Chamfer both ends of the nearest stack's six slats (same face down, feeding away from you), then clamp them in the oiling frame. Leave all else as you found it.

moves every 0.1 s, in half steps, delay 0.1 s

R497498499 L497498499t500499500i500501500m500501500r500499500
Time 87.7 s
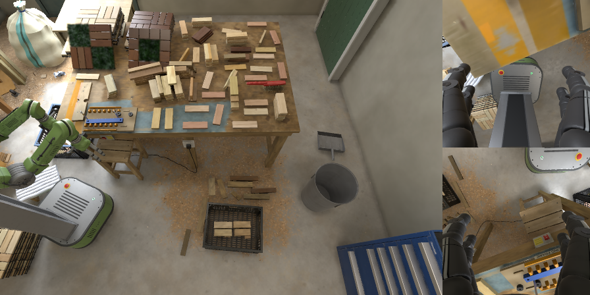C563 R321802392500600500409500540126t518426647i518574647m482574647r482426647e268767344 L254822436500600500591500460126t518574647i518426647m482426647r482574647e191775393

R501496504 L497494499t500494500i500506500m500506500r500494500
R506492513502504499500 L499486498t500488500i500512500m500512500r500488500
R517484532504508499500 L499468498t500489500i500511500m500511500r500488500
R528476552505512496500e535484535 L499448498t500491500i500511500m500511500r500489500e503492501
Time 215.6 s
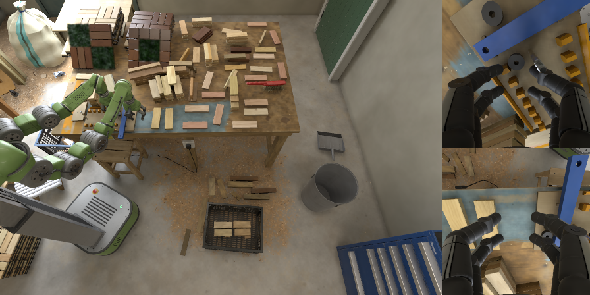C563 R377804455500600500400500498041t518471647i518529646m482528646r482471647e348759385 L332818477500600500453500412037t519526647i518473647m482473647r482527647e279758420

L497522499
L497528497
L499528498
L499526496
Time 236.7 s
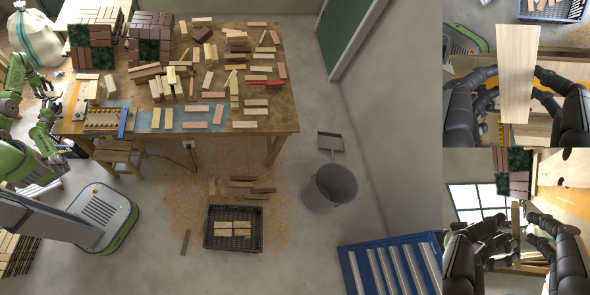C563 R245803479498511599501599489028t518478647i518522647m482522647r482478647e297782360 L229803494501599490497510599044t518529645i518470646m482470646r482529645e234745423

R501500504
R501500510 Lt500474491i500539484m500540483r500463484
R501500521
R499500530
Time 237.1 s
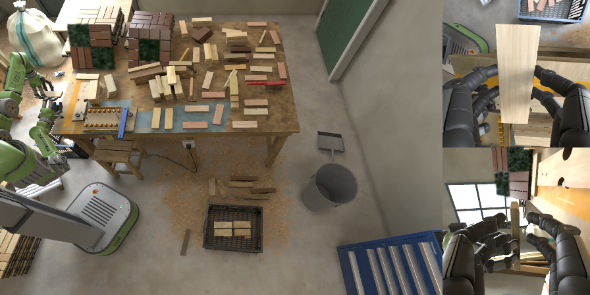C563 R245803480498511599501599489028t518478647i518522647m482522647r482478647e297781361 L229803494501599490497510599044t518529645i518470646m482470646r482529645e234745423

R498502532e485488530
R499502528t500503500i500497500m500496500r500503500e486488528
R501500516t500506500i500495500m500494500r500505500
R502494506i500495500m500494500r500505500
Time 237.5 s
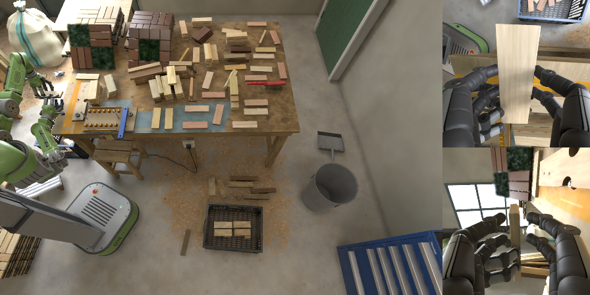C563 R245804487498511599501599489027t518479647i518522647m482521647r482478647e294779366 L229803494501599490497510599044t518529645i518470646m482470646r482529645e234746423

R501500497t500506500i500495500m500494500r500505500
Rt500506500i500495500m500494500r500505500
Rt500501500i500495500m500494500r500505500
Ri500495500m500498499r500505500
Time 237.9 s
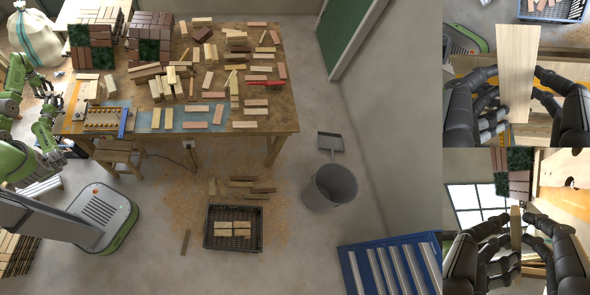C563 R245804488497511599501599489014t518485647i518515647m482515647r482484647e293778367 L229803494501599490497510599044t518529645i518470646m482470646r482529645e234746423

Rt500508497i500492497m500490496r500508497
Rt500520491i500479489m500476488r500523488
Rt500528485i500467479m500464478r500536478
Rt500529484i500463477m500461475r500538476
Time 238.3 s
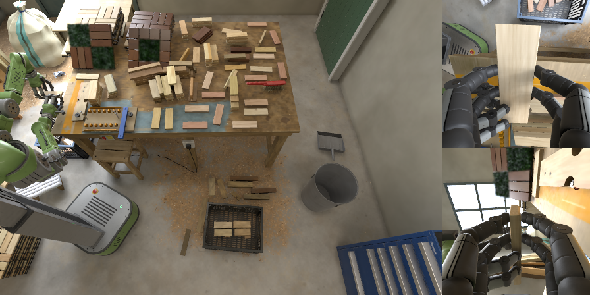C563 R245804488497511599501599489011t518486647i518513647m482513647r482486647e293778367 L229803494501599490497510599044t518529645i518470646m482470646r482529645e234746423

Ri500464477r500537477 L501496497500500500500
hold
hold
L501498497t500480494i500530490m500531489r500471490
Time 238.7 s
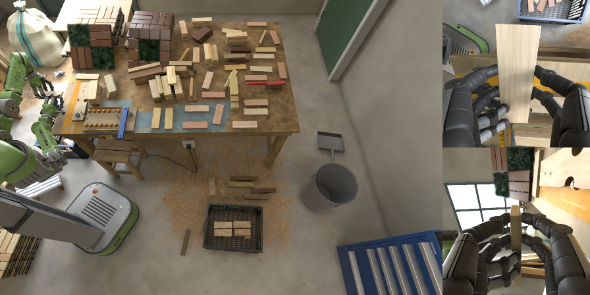C563 R245804488498511599501599489009t518487646i518512646m482512647r482487646e293778367 L229803494500599490498510599044t518529645i518470646m482470646r482529645e234746423

Lt500493499i500511498m500511498r500490498
Lt500501500i500500501m500499500r500501500
Lt500501500i500499500m500499500r500501500
Lt500501500i500499500m500499500r500501500
